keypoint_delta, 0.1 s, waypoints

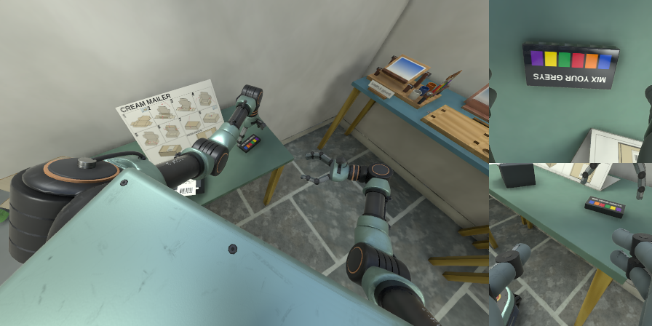R 261 589 346, -87 34 36, 34 -12 93, 79, tips 0 -48 146, 12 48 146, -12 48 147. L 28 641 564, 0 100 0, -70 0 -72, 126, tips 0 82 141, 12 -81 142, -12 -81 142. Base. Head 28 58. Camera 713, 0 85 53, 100 0 0

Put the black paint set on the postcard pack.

R501501500498499496501498505m500499500 L500521500499500501499500501t500500500i500500500m500500500 B500500500 E498500
